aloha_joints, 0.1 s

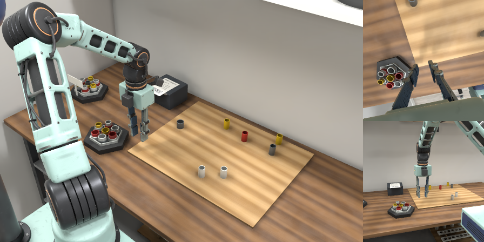R joints -71 40 -54 107 40 54 -2, 433 241 92, 0 1 -100, 2 -100 -1, 33. Torso joints 297. Base. Camera -261 -518 907, 61 51 -60, 65 -76 1
[-1.241, 0.691, -0.935, 1.871, 0.695, 0.944, -0.039, 0.24, 0.297, 0.000, 0.000, 0.000]

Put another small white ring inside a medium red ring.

[-1.165, 0.667, -0.957, 1.925, 0.687, 0.924, -0.154, 0.24, 0.297, 0.000, 0.000, 0.000]
